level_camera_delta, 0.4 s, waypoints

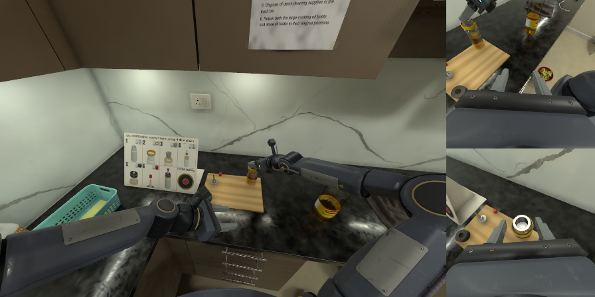R 164 498 558, -36 61 70, 89 0 46, 62. L 18 469 258, 75 58 32, 40 -2 -91, 52. Base. Camera 679, 0 59 81, 100 0 0

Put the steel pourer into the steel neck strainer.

R474475470501493501489 B500500500
